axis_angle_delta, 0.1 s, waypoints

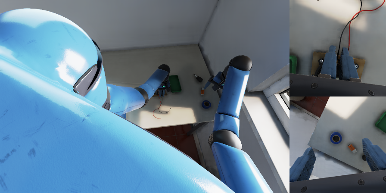R 605 1 282, 0 0 -100, 0 100 0, 94. L 512 266 42, -17 -19 -97, -75 66 0, 12. Camera 78 43 938, 34 30 -89, 67 -74 0

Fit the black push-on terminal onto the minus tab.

right position: 0.0 0.0 0.1
left position: 0.0 0.0 0.0; rotation: 0.81 -0.57 0.12 0.1; gripper: 0.9
